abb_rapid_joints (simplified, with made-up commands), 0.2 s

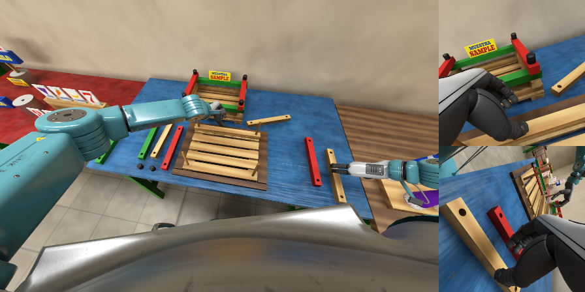R joints 88 101 -133 90 164 -36 -151, 280 -527 57, 39 -13 -91, 31 95 0, 41, tips 15 19 125, 21 74 126, 4 75 125. L joints 76 9 -98 70 -135 36 -97, 560 -82 108, -7 -44 -90, -99 16 0, 36, tips 15 -21 124, 21 -73 126, 4 -73 125. Torso joints 367. Base. Camera 117 -9 609, 53 -7 -85, -13 -99 0
T_ROB_R: MoveAbsJ [88.4,100.8,-132.8,90.4,163.6,-36.0,-151.1], v10, fine, tool0;
T_ROB_R: g_MoveTo 40.6;
T_ROB_R: Set_thumb [15.2,18.9,124.6];
T_ROB_R: Set_index [21.0,74.3,125.6];
T_ROB_R: Set_middle [4.2,74.6,124.9];
T_ROB_L: MoveAbsJ [75.5,8.9,-98.2,69.9,-134.8,35.9,-96.9], v10, fine, tool0;
T_ROB_L: g_MoveTo 36.3;
T_ROB_L: Set_thumb [15.1,-21.3,124.3];
T_ROB_L: Set_index [20.9,-72.5,125.8];
T_ROB_L: Set_middle [4.0,-72.6,125.0];
Set_torso [367.2];
Set_base [0.0,0.0,0.0];

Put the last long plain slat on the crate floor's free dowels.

T_ROB_R: MoveAbsJ [88.3,100.8,-132.8,90.4,163.5,-35.9,-151.0], v10, fine, tool0;
T_ROB_R: g_MoveTo 40.9;
T_ROB_R: Set_thumb [14.7,18.8,123.8];
T_ROB_R: Set_index [21.0,75.0,124.8];
T_ROB_R: Set_middle [4.2,74.6,124.8];
T_ROB_L: MoveAbsJ [78.4,14.0,-94.8,76.9,-136.5,44.3,-88.7], v300, fine, tool0;
T_ROB_L: g_MoveTo 38.7;
T_ROB_L: Set_thumb [15.1,-19.3,124.3];
T_ROB_L: Set_index [20.9,-74.5,124.8];
T_ROB_L: Set_middle [4.0,-74.6,125.0];
Set_base [-0.2,0.0,0.0];
